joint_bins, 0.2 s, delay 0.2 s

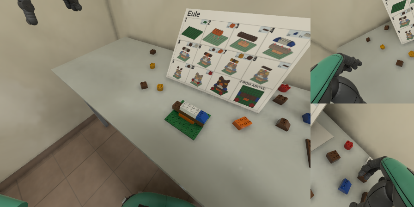R joints 98 100 -76 118 69 -64 42, 500 -466 92, 1 0 -100, 94 -34 1, 57, tips 15 10 124, 24 83 125, 7 82 125, -10 40 66, -22 39 59. L joints 122 70 -58 106 91 -99 27, 497 298 333, 0 -1 -100, -99 17 0, 96, tips 15 12 123, 21 -106 124, 4 -106 125, -13 -107 122, -28 -104 102. Torso joints 116. Base. Head 11 33. Camera 218 15 379, 62 16 -76, 18 -98 -6

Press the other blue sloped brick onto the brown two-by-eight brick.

128 128 128 128 128 128 128 152 128 128 128 128 128 128 128 128 128 128 128 128 128 128 128 128 128 128 128 128 128 128 255 128 128 128 128 128 128 128 128 128 128 128 128 128 128 128 128 127 127 129 128 128
